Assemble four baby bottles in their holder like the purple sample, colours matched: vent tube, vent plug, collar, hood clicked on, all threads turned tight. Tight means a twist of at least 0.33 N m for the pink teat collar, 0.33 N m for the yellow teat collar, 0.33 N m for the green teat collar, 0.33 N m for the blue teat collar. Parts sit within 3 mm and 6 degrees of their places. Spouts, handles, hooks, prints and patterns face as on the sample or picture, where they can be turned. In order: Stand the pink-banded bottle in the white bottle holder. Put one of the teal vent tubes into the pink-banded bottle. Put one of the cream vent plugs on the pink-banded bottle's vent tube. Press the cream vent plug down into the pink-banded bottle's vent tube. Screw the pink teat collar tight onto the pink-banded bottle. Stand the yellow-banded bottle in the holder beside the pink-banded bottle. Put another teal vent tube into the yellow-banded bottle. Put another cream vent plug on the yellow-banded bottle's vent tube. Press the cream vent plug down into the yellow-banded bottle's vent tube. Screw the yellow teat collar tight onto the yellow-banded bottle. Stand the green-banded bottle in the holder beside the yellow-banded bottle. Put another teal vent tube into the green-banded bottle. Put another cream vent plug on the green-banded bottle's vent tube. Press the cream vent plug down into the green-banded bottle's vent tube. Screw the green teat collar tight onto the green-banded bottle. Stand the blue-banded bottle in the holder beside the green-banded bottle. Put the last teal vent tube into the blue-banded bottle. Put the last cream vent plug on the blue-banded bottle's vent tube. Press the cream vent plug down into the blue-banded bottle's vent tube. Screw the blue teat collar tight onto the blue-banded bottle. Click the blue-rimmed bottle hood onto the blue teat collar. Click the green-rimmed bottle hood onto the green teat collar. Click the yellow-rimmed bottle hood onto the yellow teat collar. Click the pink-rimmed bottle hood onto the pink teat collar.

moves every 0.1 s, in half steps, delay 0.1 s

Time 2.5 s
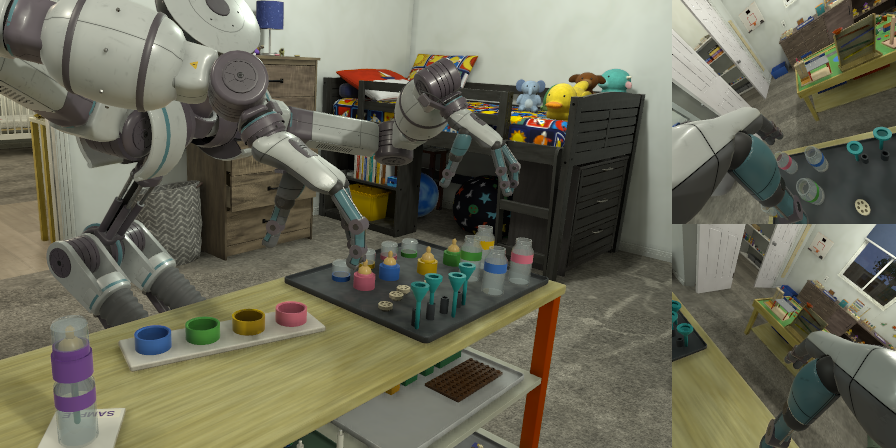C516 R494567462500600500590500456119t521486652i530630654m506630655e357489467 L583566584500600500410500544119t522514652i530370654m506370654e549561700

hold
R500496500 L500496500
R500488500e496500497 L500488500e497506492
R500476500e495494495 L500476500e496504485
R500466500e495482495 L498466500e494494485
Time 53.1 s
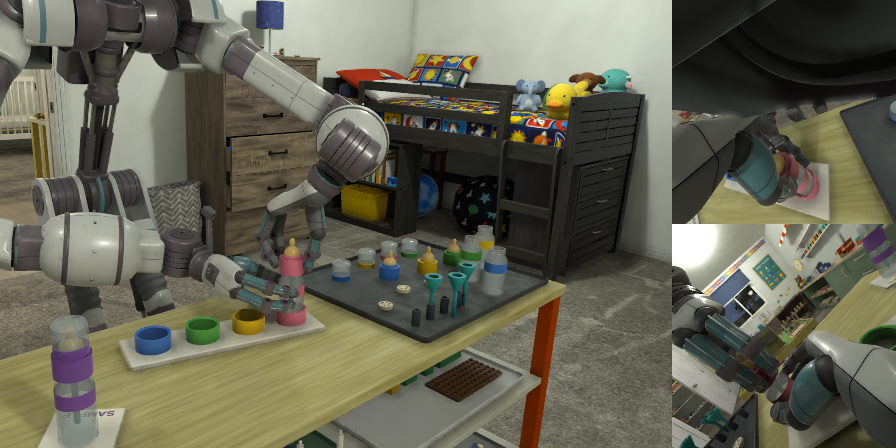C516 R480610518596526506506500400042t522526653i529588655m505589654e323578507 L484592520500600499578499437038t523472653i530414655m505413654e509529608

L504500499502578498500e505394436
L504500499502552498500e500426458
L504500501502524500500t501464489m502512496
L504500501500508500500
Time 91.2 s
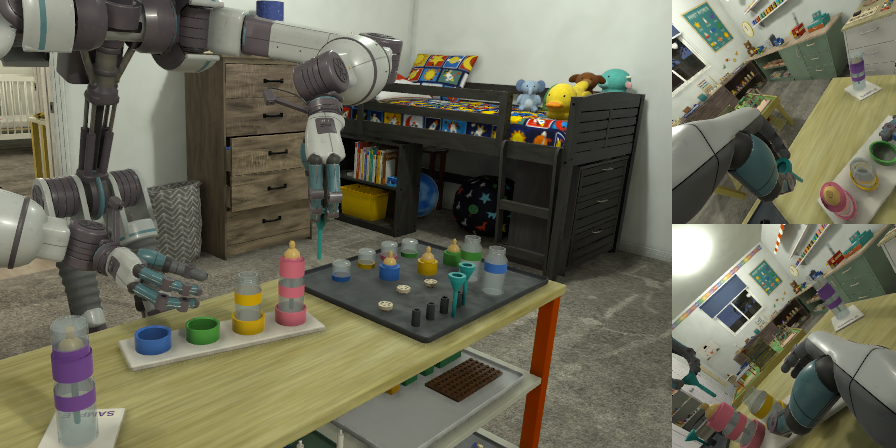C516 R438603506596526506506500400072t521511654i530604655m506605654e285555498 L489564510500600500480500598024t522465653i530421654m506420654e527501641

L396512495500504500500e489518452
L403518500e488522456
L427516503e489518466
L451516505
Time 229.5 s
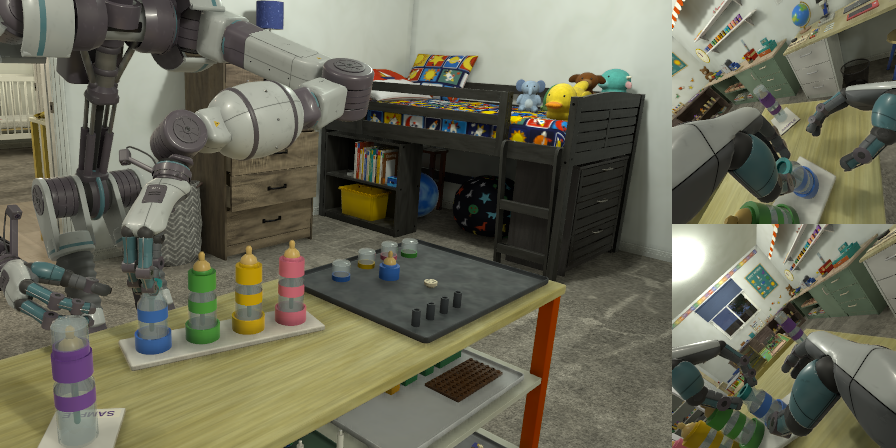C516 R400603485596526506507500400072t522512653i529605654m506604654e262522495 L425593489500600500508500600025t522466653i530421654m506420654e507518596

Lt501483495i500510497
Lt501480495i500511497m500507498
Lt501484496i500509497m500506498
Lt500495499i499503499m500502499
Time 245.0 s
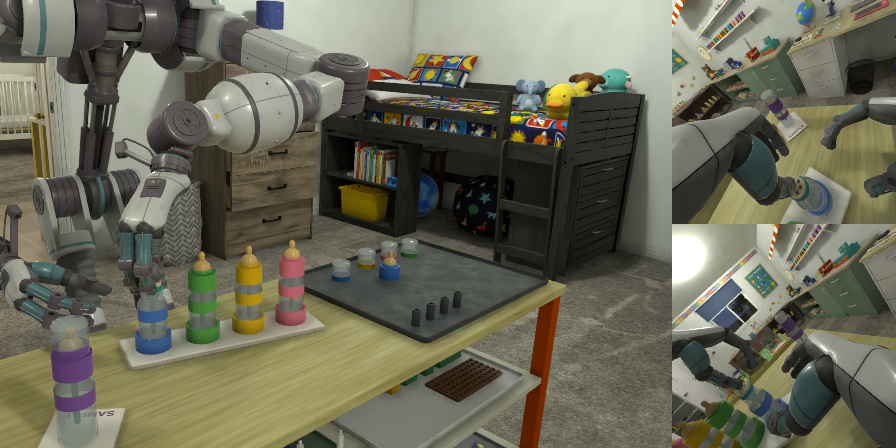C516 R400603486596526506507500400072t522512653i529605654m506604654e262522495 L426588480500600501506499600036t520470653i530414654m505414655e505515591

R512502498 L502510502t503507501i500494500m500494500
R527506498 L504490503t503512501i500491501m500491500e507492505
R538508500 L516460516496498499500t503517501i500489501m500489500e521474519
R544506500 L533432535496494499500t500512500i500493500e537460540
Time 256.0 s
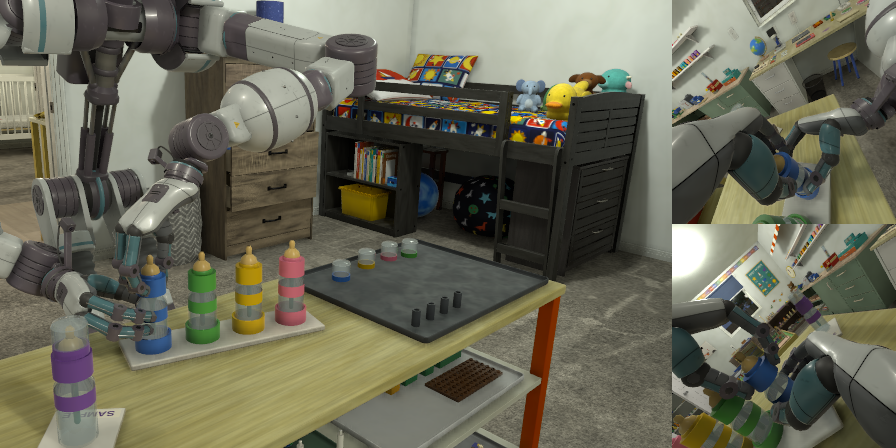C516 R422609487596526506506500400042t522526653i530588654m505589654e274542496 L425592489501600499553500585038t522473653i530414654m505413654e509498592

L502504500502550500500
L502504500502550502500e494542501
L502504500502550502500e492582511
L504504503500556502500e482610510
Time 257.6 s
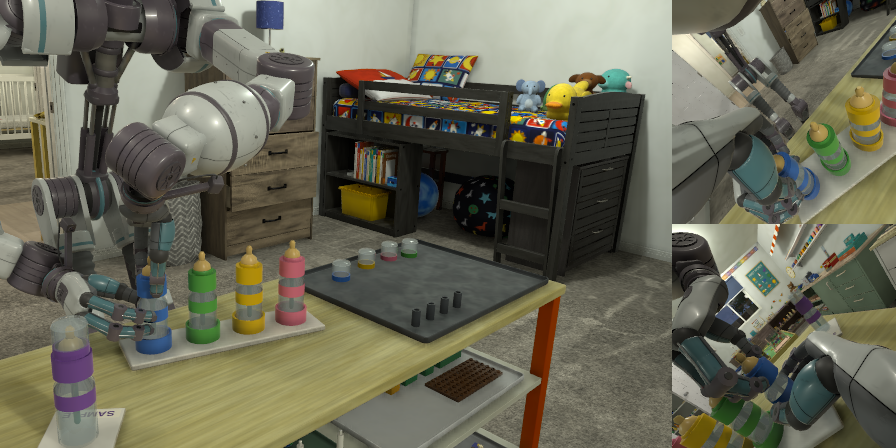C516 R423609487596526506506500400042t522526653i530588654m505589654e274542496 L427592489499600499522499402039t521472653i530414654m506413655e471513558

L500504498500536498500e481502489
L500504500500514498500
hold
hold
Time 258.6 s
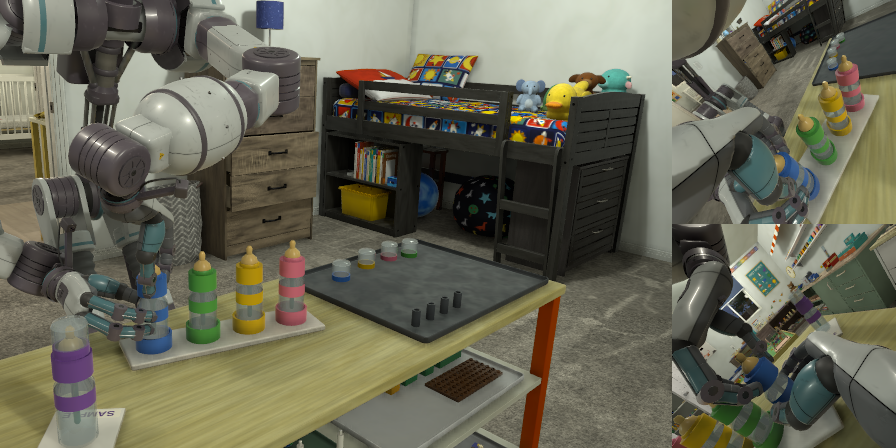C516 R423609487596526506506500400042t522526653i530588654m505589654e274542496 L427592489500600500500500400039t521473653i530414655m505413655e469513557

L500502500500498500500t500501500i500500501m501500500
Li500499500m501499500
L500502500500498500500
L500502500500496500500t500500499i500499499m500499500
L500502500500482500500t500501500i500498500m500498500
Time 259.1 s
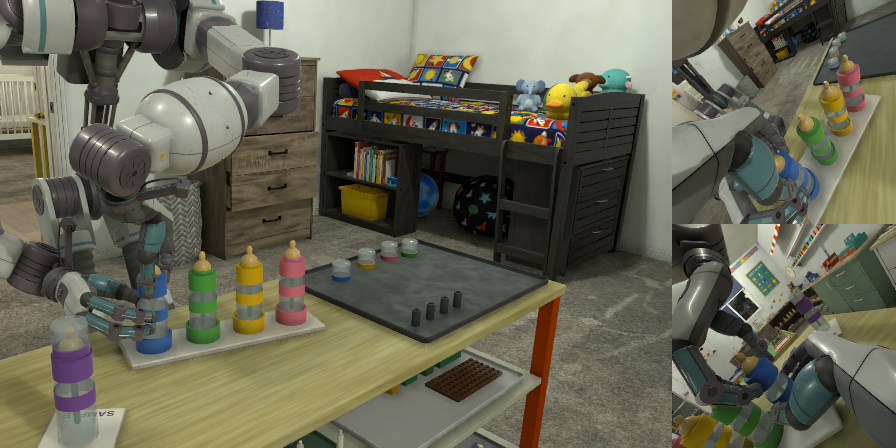C516 R423609487596526506506500400042t522526653i530588654m505589654e274542496 L427592489500600500502500400043t521475653i530412655m506411655e469513557

L500502502500464500500t500505500i500494500m500494500
L501502504500436500500t501507500i500491500m500492499e529522524
L499500504500410500500t500504500i500494500m500495500
L499500504500398500500t500501500i500498500m500499500e563530554
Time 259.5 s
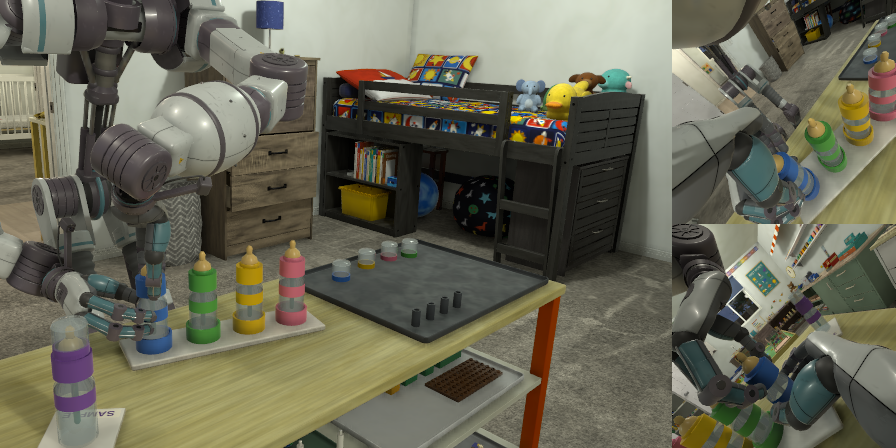C516 R423609487596526506506500400042t522526653i530588654m505589654e274542496 L427593489501600500544499410057t521481653i530404655m506403654e475518562

L497502504500396502500t500499500
L498500502500396502500e578530576
L498498502500398502500t500499500
L496498501498398502500e576522590
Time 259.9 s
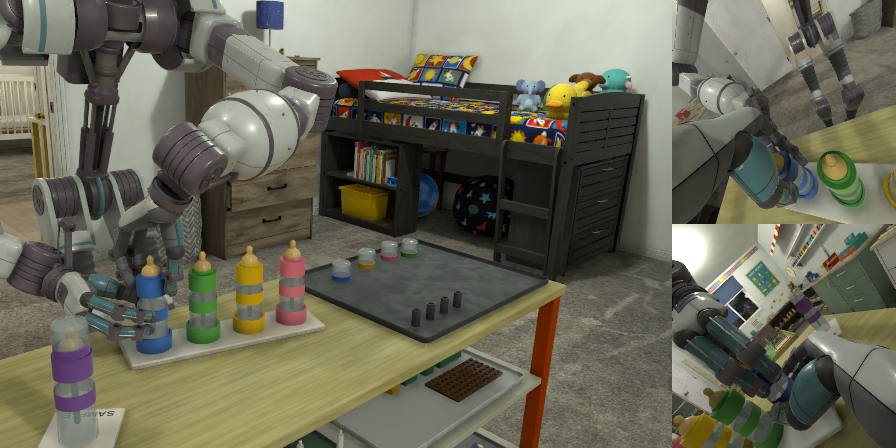C516 R423609487596526506506500400042t522526653i530588654m505589654e274542496 L426593489502600501590499457055t521480653i530405655m506404655e486522573

L496500501498398502500
Rt503536489i499477494m501488497 L496498501497404504500e563504582
L496500501497412504500
L496498497496420501500
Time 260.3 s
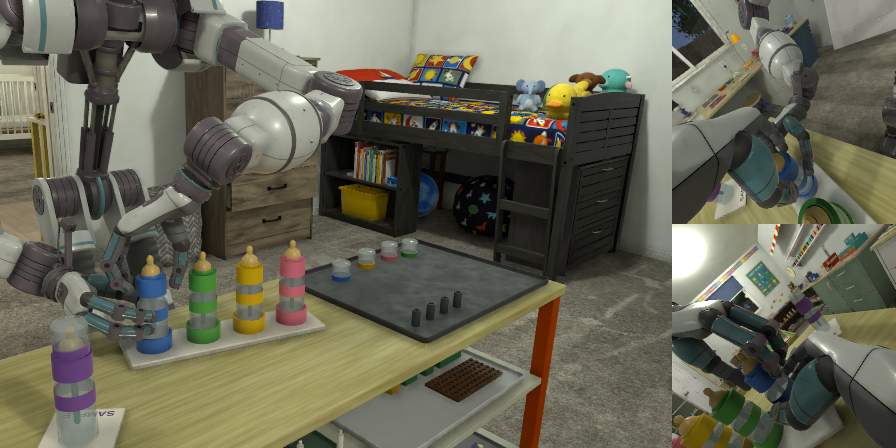C516 R423609487596526506506500400042t522526653i529588654m506589654e274542496 L426593490501600502596499527054t521479653i530405655m506405655e500525589

L496502499496426501500
L496500499498430502500e518530545
L496500499498430502500e502558543
L496502499498428500500
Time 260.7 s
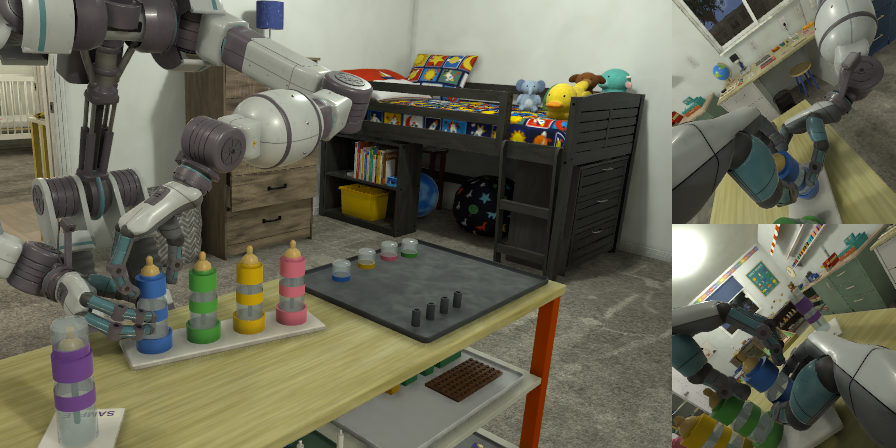C516 R423609487596526506506500400042t522526653i529589654m506589654e274542496 L425593489500600501568499573054t521479653i530405655m506405655e506525599

L499498496496428497500
L497500495498424498500
L497500495498418498500
L499498496498410498500
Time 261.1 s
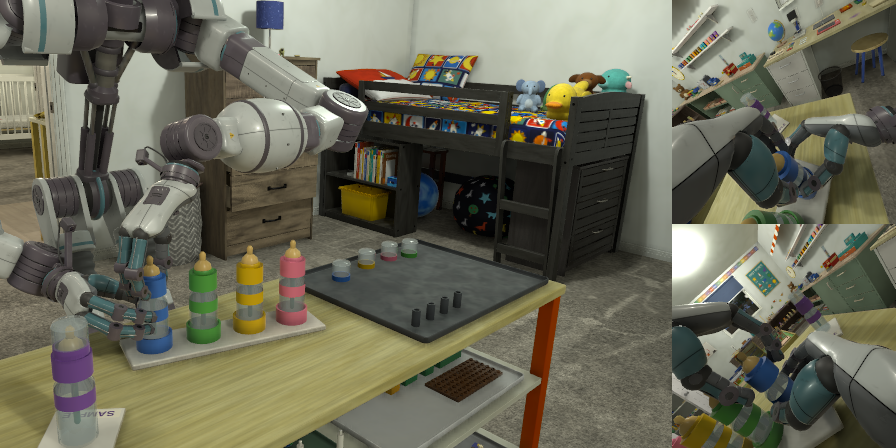C516 R423609487596526506506500400042t522526653i529589654m506589654e274542496 L425593489499600501520499598054t521479653i530405655m506405655e504536604

L499500496499402496500e438564469
L499500496499406496500
L499498496499420496500e436542456
L500500498501444496500
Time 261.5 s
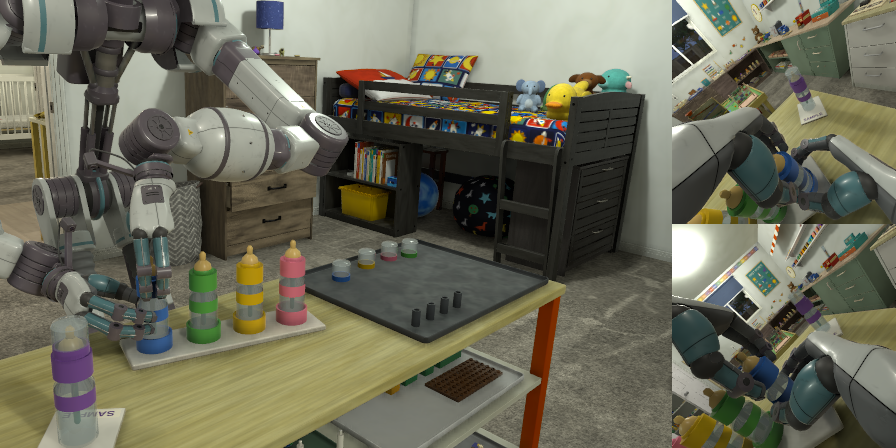C516 R423609487596526506506500400042t522526653i529589654m506589654e274542496 L425593488498600500449499586054t521479653i530405655m506405655e489552598

L500500498501472496500
hold
hold
L500500500500504498500t500499500i500502500m500502500
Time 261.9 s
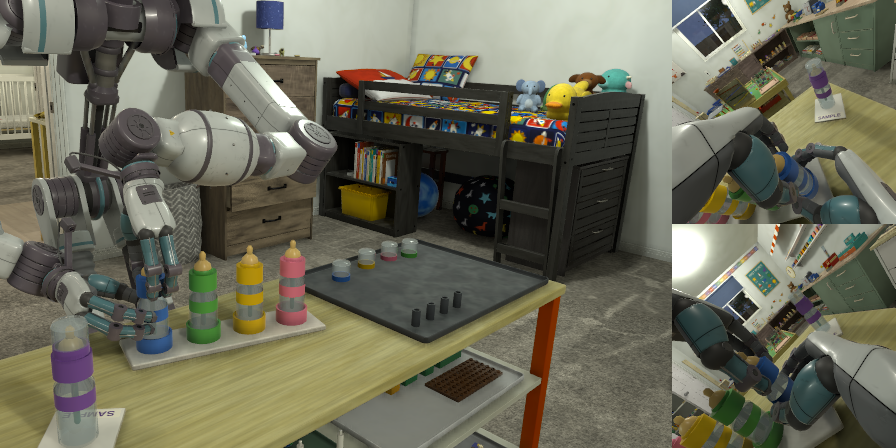C516 R423609487596526506506500400042t522526653i529589654m506589654e274542496 L425593488500600500439500579054t521479653i530405655m506405655e486553595

L498500500500506498500t500495500i500505500m500505500
L500500500500508500500m500505500
L500500500500510500500i500505500m500505500
L500500500500512500500t500496500i500505500m500505500
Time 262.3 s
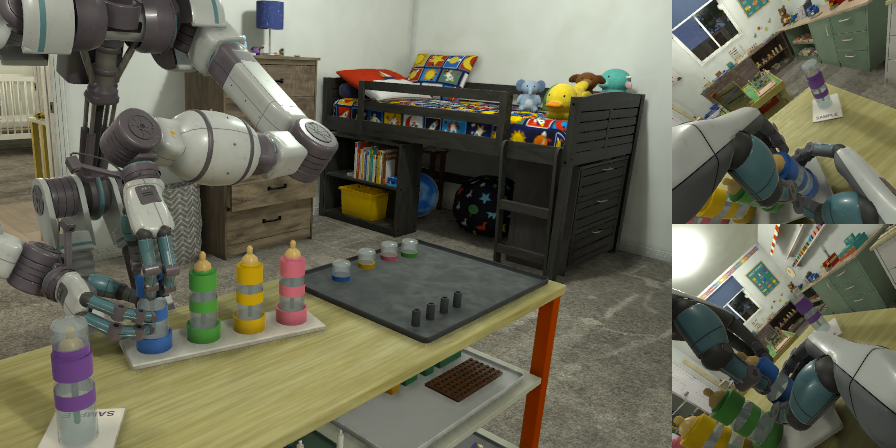C516 R423609487596526506506500400042t522526653i529589654m506589654e274542496 L425593487500600500443500582045t522476653i530410655m506410655e487553596

L500500502500516500500t500501500i500505500m500505500
L500500502500530500500i500505500m499500500e528482516
L500500502500546502500t500494499i499504499m500502499
L499500504500570502500t501478496i499511497m500506498e556458534
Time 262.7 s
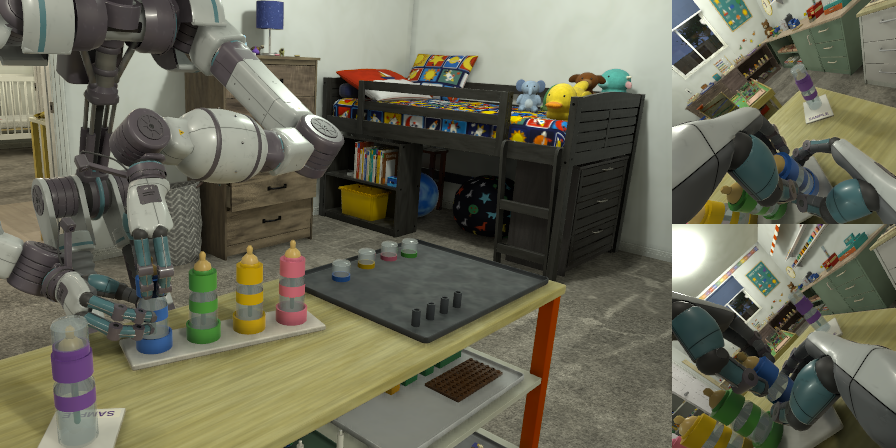C516 R422609487596526506506500400042t522526653i529588654m506589654e274542496 L425593488501600500462500593043t522476653i530414655m506412655e492549599

L501500504500590502500t502466491i499519494m500511496
Rt502536489 L501500504500596502500t502464489i500522493m500513496
L501500504499592504500t502464489i500523493m501514496e549432513
L502498502501584504500t502465489
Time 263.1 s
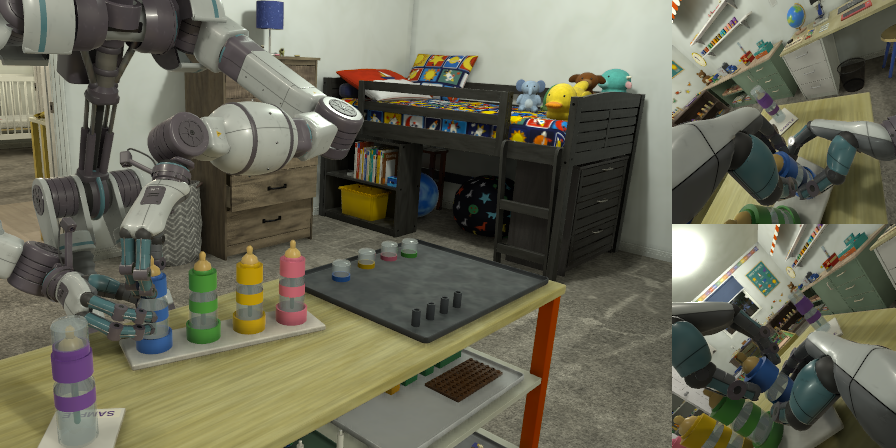C516 R423609487596526506506500400042t522526653i529588654m506589654e274542496 L424593489502600500527500596038t522472653i530415654m505412654e504537604

L504498501501574504500e524434487
L504498501499570504500e513442480
L504498501499570504500
L502500500502568502500
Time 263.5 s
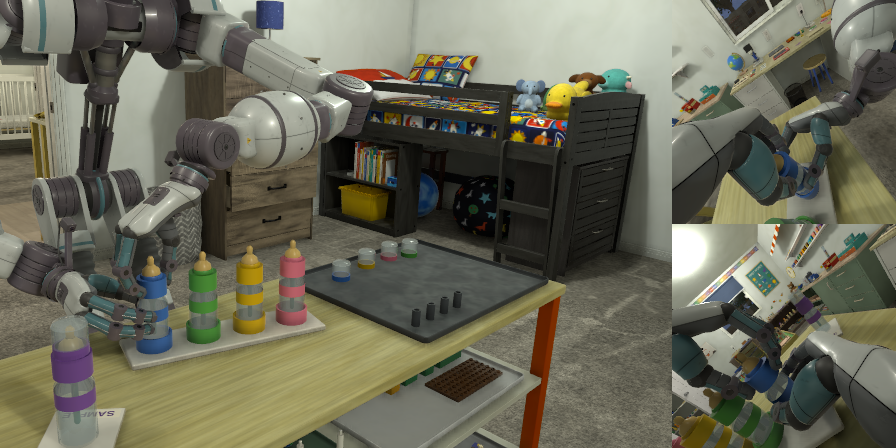C516 R423609487596526506506500400042t522526653i529588654m506589654e274542496 L425593489501600499572500569038t522472653i531415654m506412655e507525600

L502498500502568502500
L502498500502574500500e467520461
L502498500502582500500e450534452
L502500500502588500500
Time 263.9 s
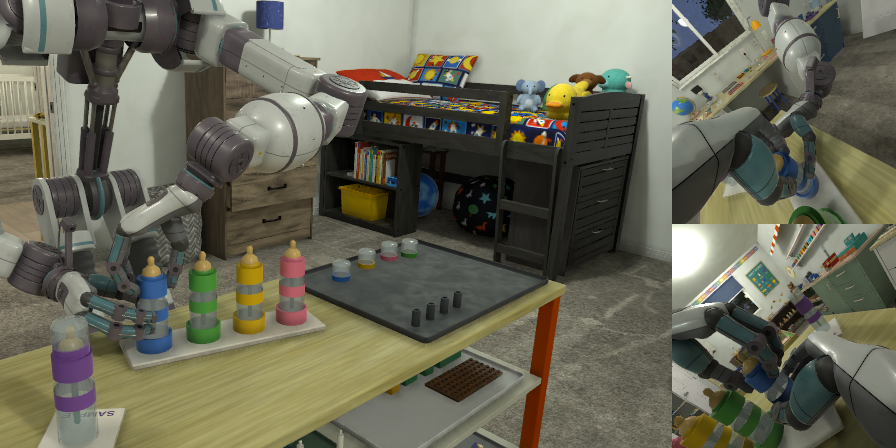C516 R423609487596526506506500400042t522526653i529589654m506589654e274542496 L426593490501600499596500530038t522472653i531415654m506412655e503527595

L502498498502596500500
L502500498502602500500
L503498496502604500500e426468408
L503498496502604498500
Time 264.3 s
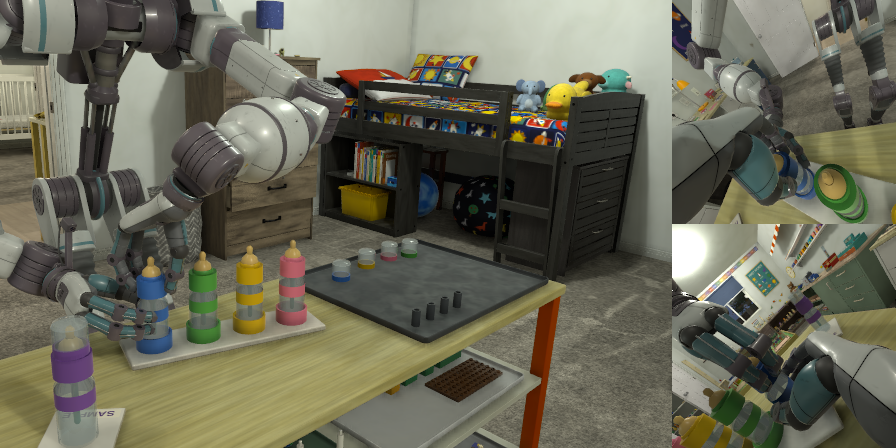C516 R423609487596526506506500400042t522526653i529588654m506589654e274542496 L427593490499600499592500461038t522472653i531415654m506412655e490529580

L502498498503604496500e425460418
L500498498503606496500
L501498496500606498500e434458438
L501498496500598498500
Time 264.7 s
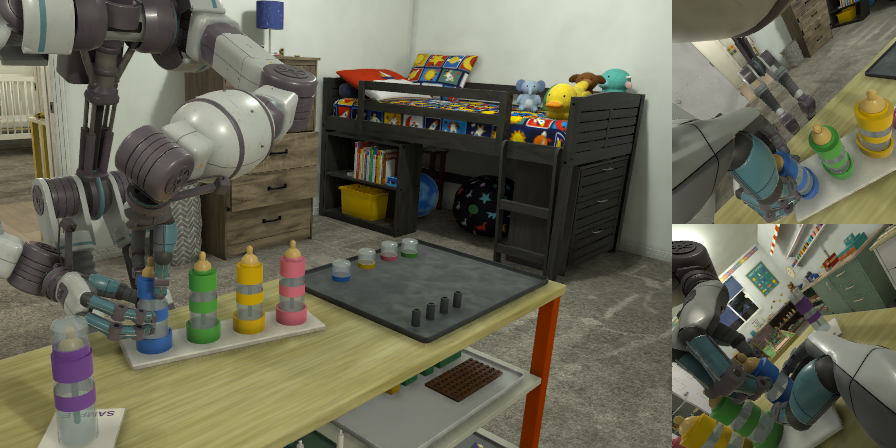C516 R423609487596526506506500400042t522526653i529588654m506589654e274542496 L427593489499600499530500405038t522472653i531415654m506412655e473519561

L501498496503578496500e462480470
L500498498503556496500
L500496498500530498500
Lm500515495
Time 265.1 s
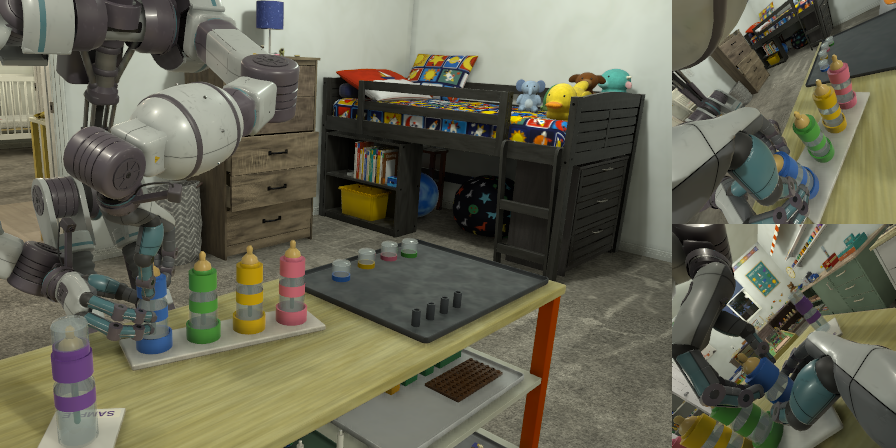C516 R423609487596526506506500400042t522526653i529588654m506589654e274542496 L427593488499600500489500401038t522472653i531415654m506412655e468517557

Lt501473493i499518496m500512496
L500498500t501476494i499516496m500511496
hold
hold
hold
L500496500
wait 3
Lt501483497i499510498m501507498
L500498500500498500500t500496500i500502500m500502500
Lt500501500i500499500m500499500
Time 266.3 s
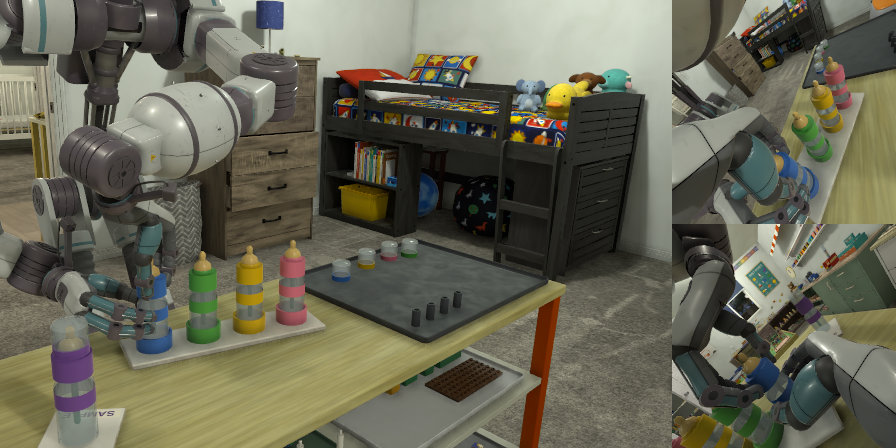C516 R423609487596526506506500400042t522526653i529588654m506589654e274542496 L427593488500600500488500401039t522473653i530415655m505412655e468516557

L500498500500498500500
Lt500500499i500499499m500499499
L500498500500496500500t500500499i500499500
L500500502500482500500t500503500i500497500m500496500
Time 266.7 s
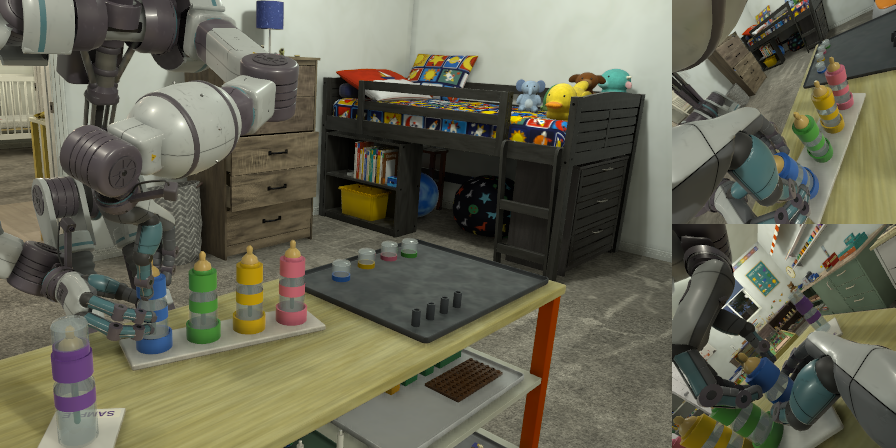C516 R423609487596526506506500400042t522526653i529588654m506589654e274542496 L427593488500600500490500401043t522475653i530413654m505410655e468516557

L500500502500466500500t500507500i500491500m500493500
L502502502500440500500t500505500i500493500
L501502504500416500500t500502500m501497500e536530533
L499502506500406502500i499499500m501500500
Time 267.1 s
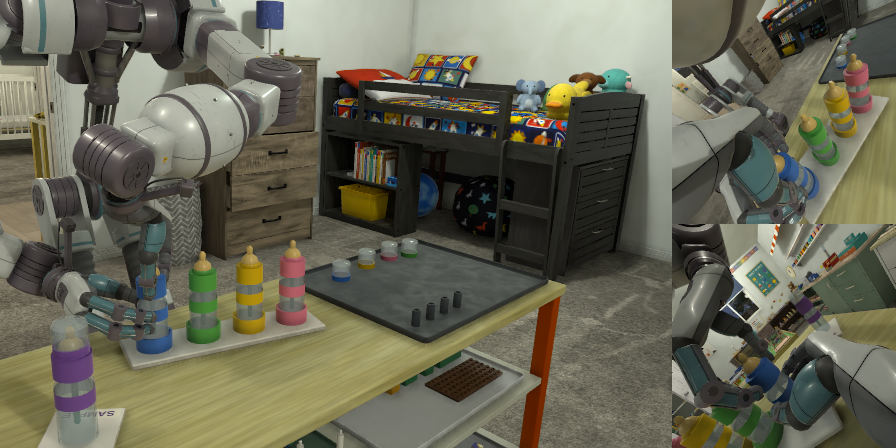C516 R422609487596526506506500400042t522526653i529588654m506589654e274542496 L427593489501600500523500403056t522480653i531405655m505404655e472521561

L499500504500404502500e559534555
L497502504500402502500
L498500502500402502500e568534573
L496500501500404502500
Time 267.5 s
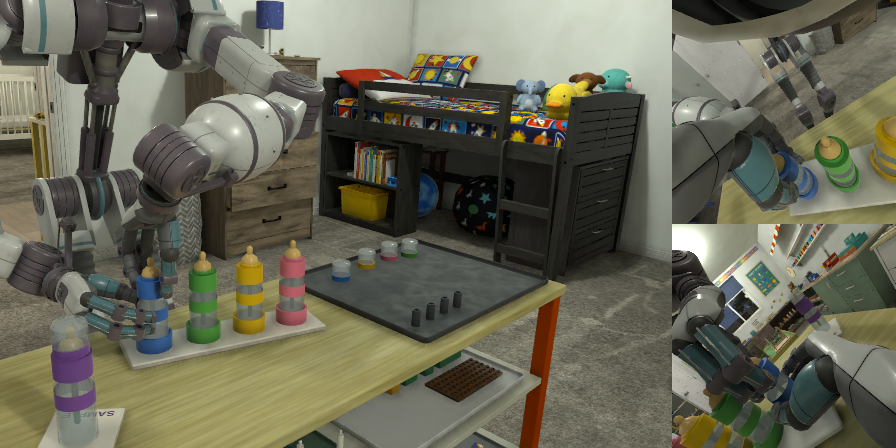C516 R423609487596526506506500400042t521526653i529588654m506589654e274542496 L427593489501600500575499434055t522480653i530405655m506404655e481527570

Rt501536489 L496500501498404502500
L496502501498404502500e564528588
L498498502497404504500
L496498501497410504500
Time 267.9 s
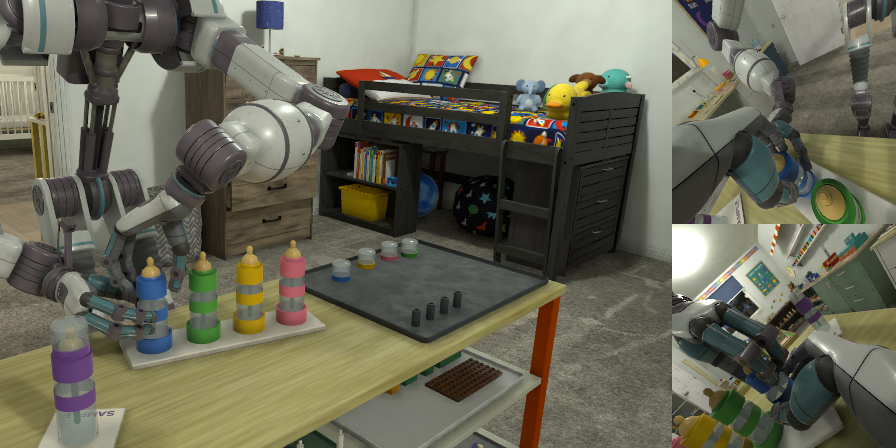C516 R423609487596526506506500400042t521526653i529588654m506589654e274542496 L426593489502600501600498499055t522480653i530405655m506404655e494533586

L496500499498416502500
L496502499498422502500e526516556
L496502499496424501500
L496500499496424499500
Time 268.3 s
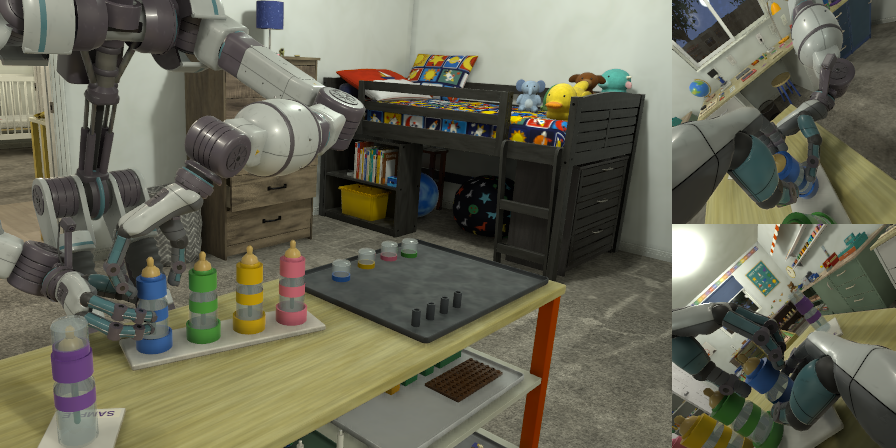C516 R423609487596526506506500400042t521526653i529588654m506589654e274542496 L425593489500600502577499563055t522480653i530405655m506404655e503536602

L496500497498424500500
L496500497498424500500
L497500495498420498500
L497500495498412498500
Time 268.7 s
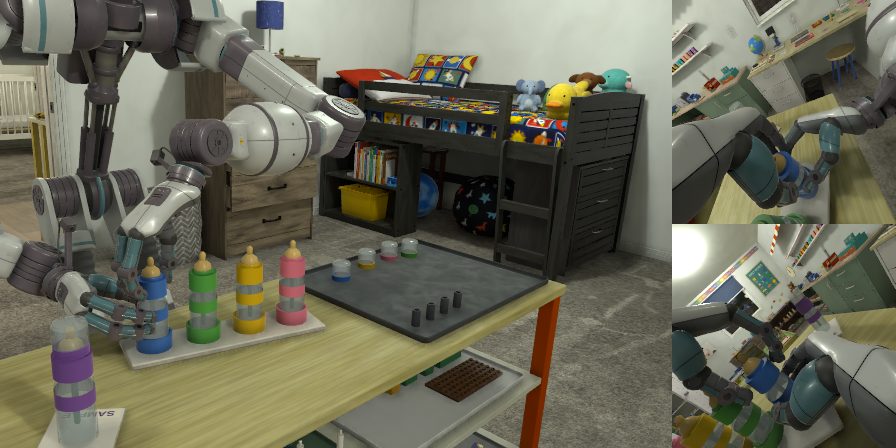C516 R423609487596526506506500400042t521526653i529588654m506589654e274542496 L425593489499600501539499592055t522480653i530405655m506404655e502541606

L497502495498406498500
L499500496499404496500
L499498496499412496500
L499500496499426496500e437536459
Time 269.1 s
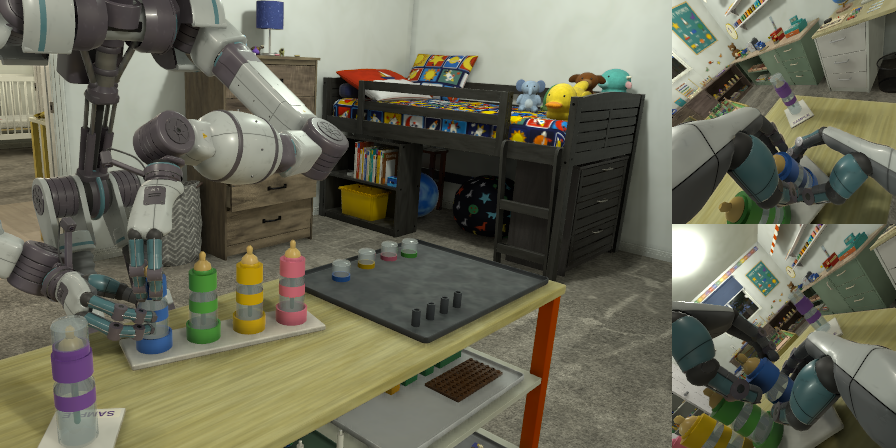C516 R423609487596526506506500400042t521526653i529588654m506589654e274542496 L425593488498600500465499594055t522480653i530405655m506404655e487558602

L498502498501450496500
L498500500501478496500
L500500500501494496500
hold
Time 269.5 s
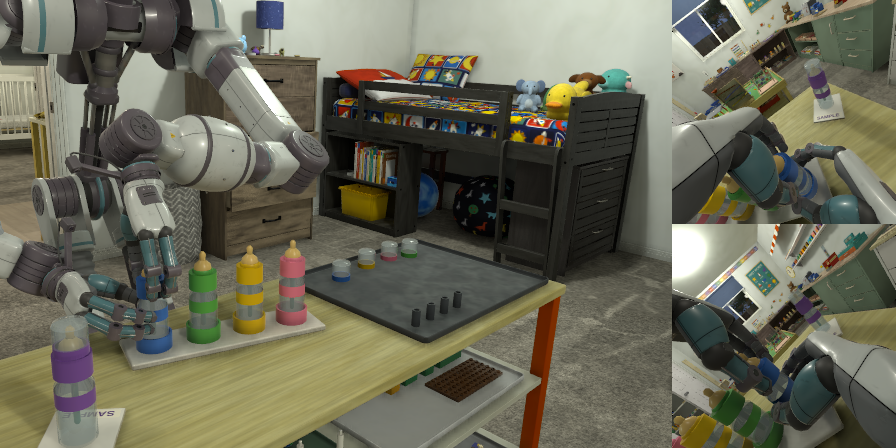C516 R423609487596526506506500400042t521526653i529588654m506589654e274542496 L425593487499600500439500579055t522480653i530405655m506404655e481560598

L500500500
L500500500500502500500t500496500i500503500m500504500
L500500500500506500500t500495500i500505500m500505500
L500500500500508500500t500495500i500505500m500505500
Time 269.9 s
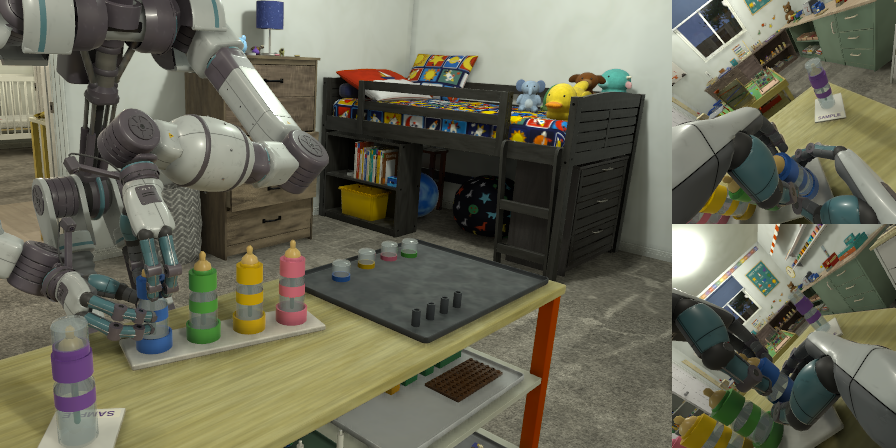C516 R423609487596526506506500400042t521526653i529588654m506589654e274542496 L425593487500600500439500580052t522478653i530406655m506406655e482560598

L500500500500508500500t500496500i500505500m500505500
L500500500500510500500t500501500i500505500m500505500
L500500500500512500500i500505500m500505500
L500500502500520500500i500505500m500500499
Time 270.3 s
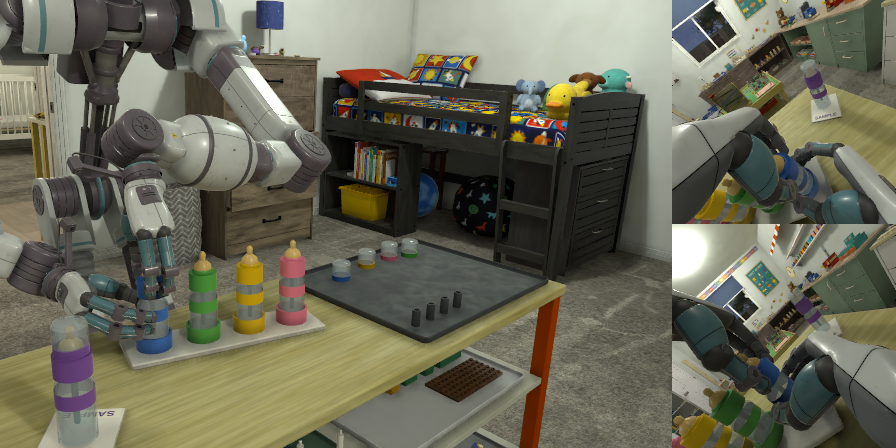C516 R423609487596526506506500400042t521526653i529588654m506589654e274542496 L425593488500600500444500583044t522476653i529412655m506411655e483559598

L500500502500534500500i500505500m500499500
L498502502500552502500t500486498i500507498m500505499e547470525
L499502504500572502500t501473494i500516495m500510497
L501502504502586502500t503463490i500523493m500513496
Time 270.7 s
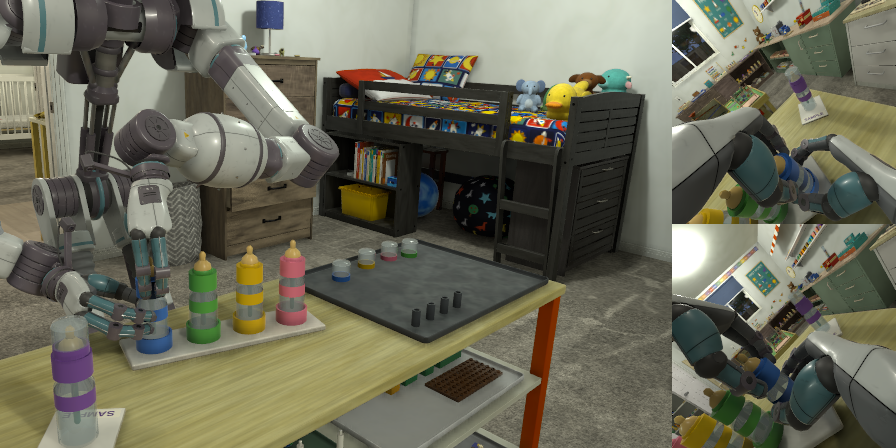C516 R422609487596526506506500400042t521526653i529588654m506589654e274542496 L425593488501600500472500596041t522475653i529415655m506413655e492553603

L501500504502592502500i500523493
L501500504499590504500t503464490i499524493m501514496e551434509
L502500502499584504500
L504500503501580504500e531428482
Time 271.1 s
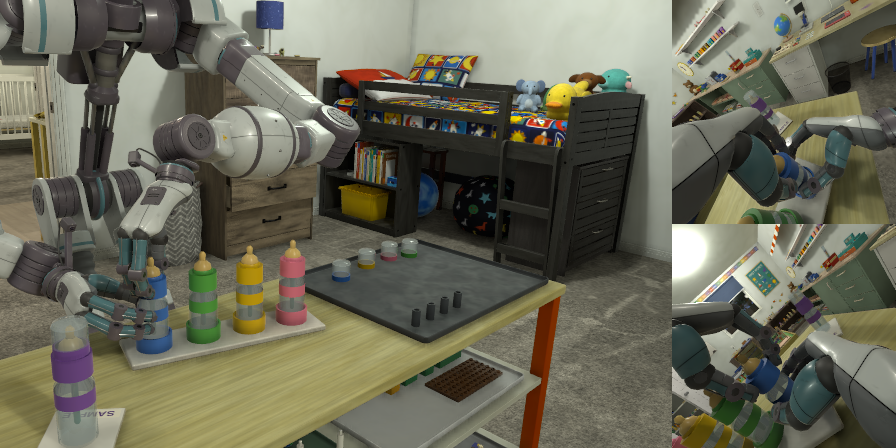C516 R423609487596526506506500400042t521526653i529588654m506589654e274542496 L425593489502600500537500593039t522474653i530415654m506414654e502540605

L504500503501576504500
L504500501501574504500
L504500501502574502500
L504500501502578502500
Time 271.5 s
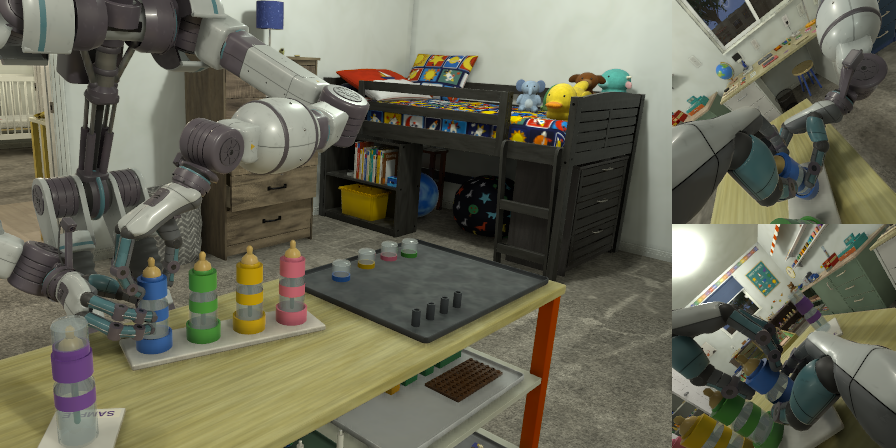C516 R423609487596526506506500400042t521526653i529588654m506589654e274542496 L425593489501600500576500565039t522474653i529415655m506414655e504533601

L504500501502576500500
Rt503536489m501487496 L504500501502570500500e467492447
L502500500502566500500
L502500498502564500500
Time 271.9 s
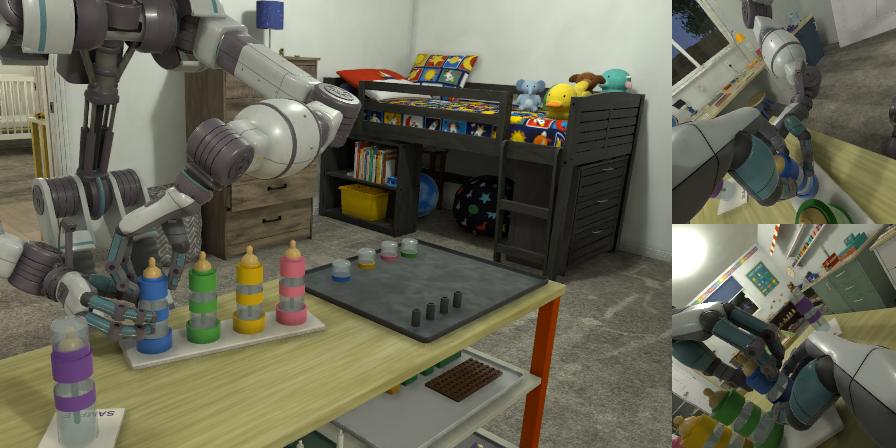C516 R423609487596526506506500400042t521526653i529588654m506589654e274542496 L426593490500600499599500517039t522474653i529415655m506414655e498532592

L502500498502564500500e460484444
L502500498502562500500
L502498498500562498500
L502498498500562498500e458466443
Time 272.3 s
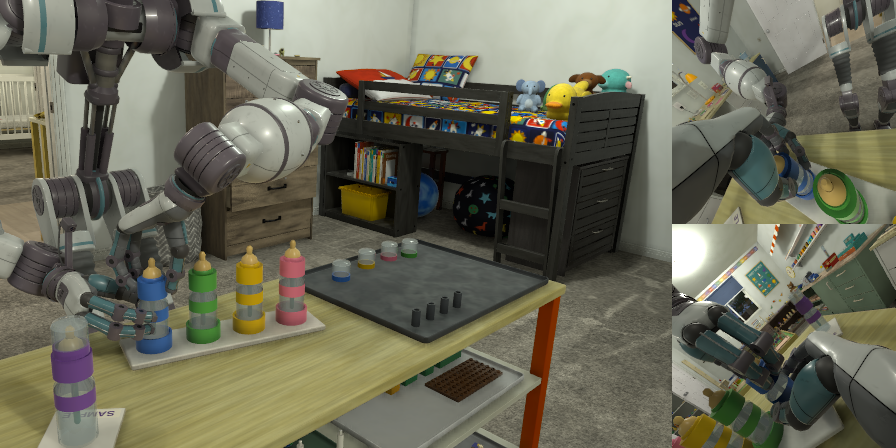C516 R423609487596526506506500400042t522526653i529588654m506589654e274542496 L426593490499600500594500466039t522474653i529415655m506414655e488529578

L502500498502562498500
L504498499502564498500e453466447
L502502498502564498500
L503498496500562498500t499464489
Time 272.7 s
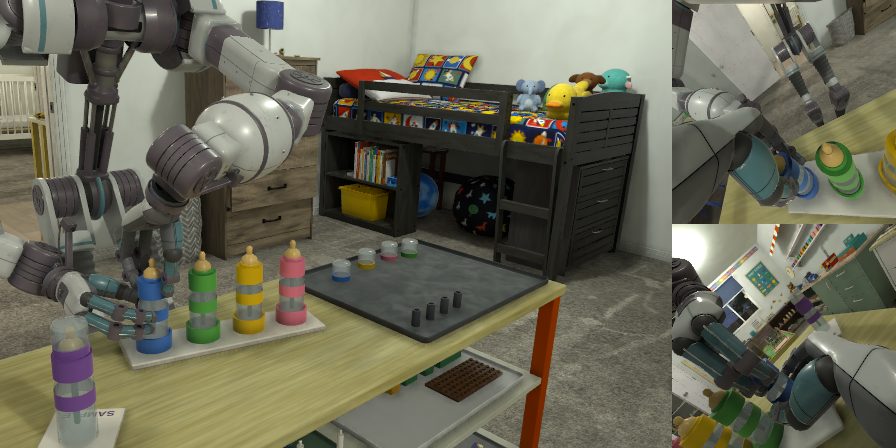C516 R423609487596526506506500400042t522526653i529588654m506589654e274542496 L427593489499600500569500428038t526474653i529415655m506415655e480522567

L502500498500562498500e459476460
L504500499500564498500t494465489i501525492m501511496
R500500500500500500500 L500500500500482500500t491465489
hold
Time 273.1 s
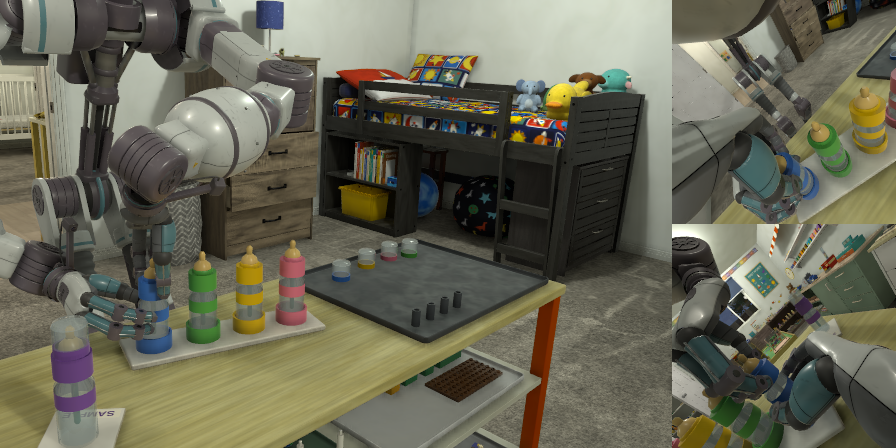C516 R423609486596526504505500400042t523525653i529588654m506588653e274543496 L427593489499600500536500407036t531472653i529415655m505416654e475521563

L504500503
Lt495467489i499523492m501515494
hold
hold
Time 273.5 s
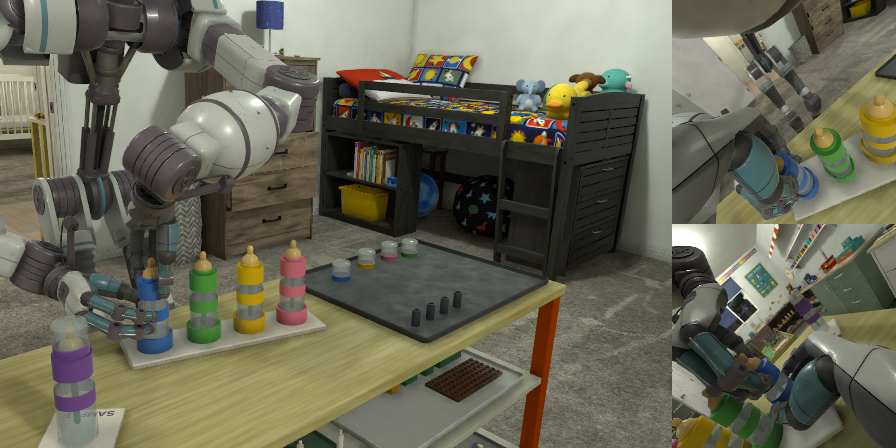C516 R423609487596526504504500400042t523526653i529588654m506588654e274543496 L427593489499600500554500416037t524473653i530416654m505414655e477522565

Rt500523495i500486497m500493499 Lt497479495i500514496m501509497
Rt500504500i500498500m500499500 L500500500500500500500t500496500i500502500m500501500
Rt500499500i500501500m500501500 Lt501500500i500499500m500499500
L498500500500498500500i500499500m500499500
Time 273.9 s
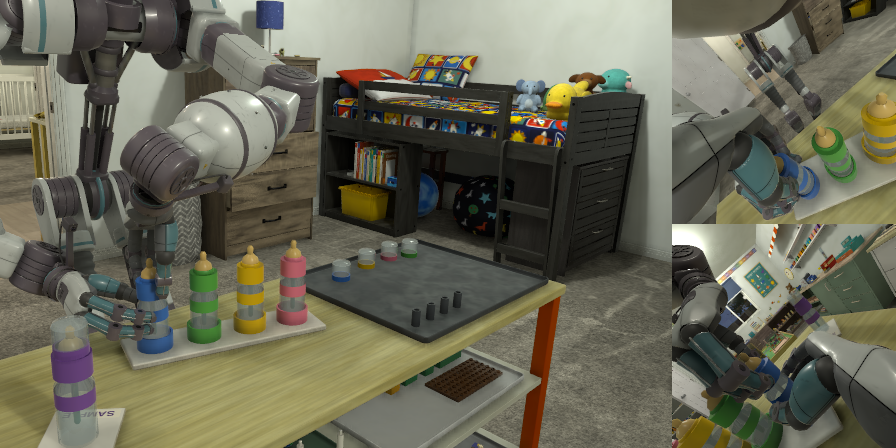C516 R423609486596526504504500400043t523525654i529589654m506589654e274543496 L427593489499600500554500416039t525474653i530416654m505414655e477522565

Rt499500500m500501500 Lt499500500i500499500m500499500
Rt499499500i500501500 L500496500m500499500
Rt499496500i500504500m500504500 L500480500t499503500i500496500m500496500
R498500500t499493499i500508500m500509500 L500460500500500498500t497506500i500491500m501492500e508476497
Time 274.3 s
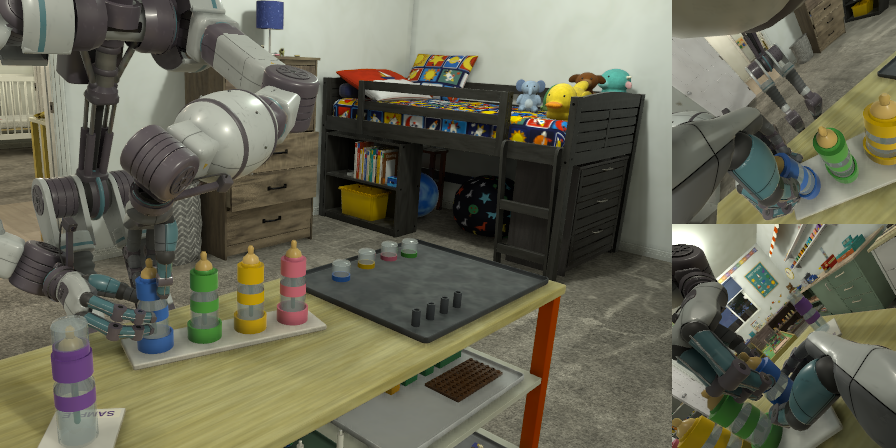C516 R423609487596526505505500400048t523523654i529591654m506591654e274543496 L427593489499600500555500417043t525476654i530413655m505411655e477521565

R484496500t499491499i501511500m500512500 L502434500500498498500t497508500i500488500m501491500e514462498
R466490499t499491500i501511500m500512500 L505418505502496500500t497505500i500493500m501494500e524460503
R442484498m500507500 L519420521502486500500t498501500e545470527
R422482497t500497500i500503500m500502500 L533438539500474500500e565484550
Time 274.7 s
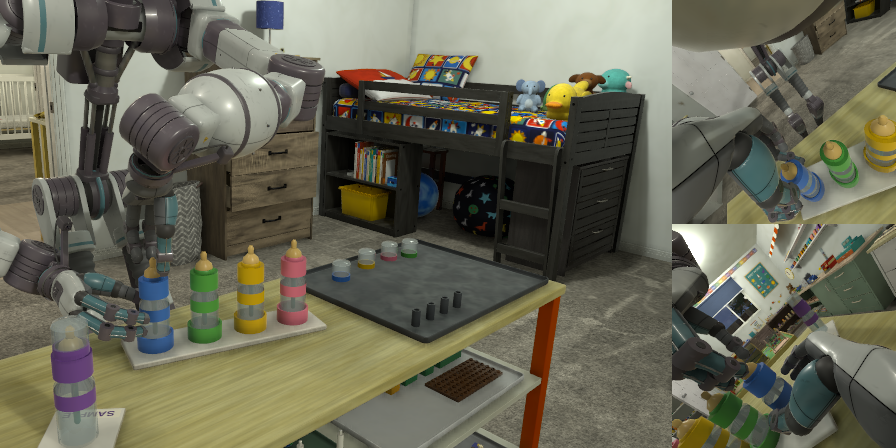C516 R419608486596526505505500400067t522514653i530602655m506602654e272540496 L427580489500600500556500417059t522482653i530403655m506403655e480515565

R416476496 L542458545500464500500e574492563
R417480498 L540478546502460502500e569504567
R436484497 L538492544502460502500e563512570
R456488496 L538496542502460502500e560512573
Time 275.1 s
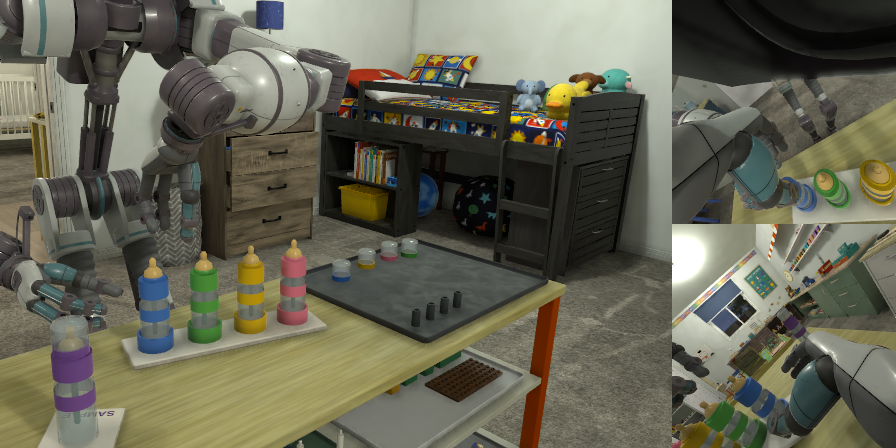C516 R400603486596526505505500400073t521511653i530605655m506604654e261522495 L435570499501600500576499435059t521481653i530403655m506402655e498514581

R480494499 L538504542502460502500e556514575
R494498499 L538508542500460502500e551514578
L538508542500462500500e547512580
L538510542500462500500e545512581
